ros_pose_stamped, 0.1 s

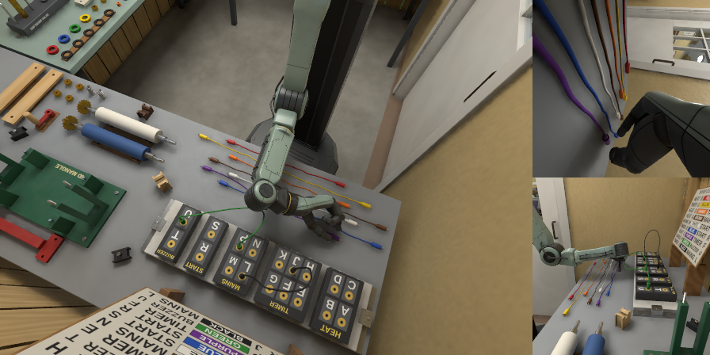R 516 342 37, 28 82 -50, -95 33 1, 11, tips 19 35 149, 20 77 150, 8 52 89, -14 49 79. Base. Camera 789 249 852, -36 -19 -91, -50 86 2
pose: {position: {x: 0.5163, y: 0.3421, z: 0.0373}, orientation: {x: -0.502, y: 0.707, z: 0.293, w: 0.403}}
gripper: {position: 0.0109}
thumb: {thumb_x: 0.0193, thumb_y: 0.0347, thumb_z: 0.1487}
index: {index_x: 0.0205, index_y: 0.0775, index_z: 0.1501}
middle: {middle_x: 0.0076, middle_y: 0.0519, middle_z: 0.0892}
ring: {ring_x: -0.0136, ring_y: 0.0486, ring_z: 0.0793}
base: {forward: 0.0000, left: 0.0000, turn_left: 0.000}

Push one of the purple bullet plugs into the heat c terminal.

pose: {position: {x: 0.5189, y: 0.3474, z: 0.0257}, orientation: {x: -0.532, y: 0.684, z: 0.308, w: 0.393}}
gripper: {position: 0.0110}
thumb: {thumb_x: 0.0194, thumb_y: 0.0345, thumb_z: 0.1487}
index: {index_x: 0.0200, index_y: 0.0773, index_z: 0.1500}
middle: {middle_x: 0.0079, middle_y: 0.0520, middle_z: 0.0893}
ring: {ring_x: -0.0136, ring_y: 0.0486, ring_z: 0.0794}
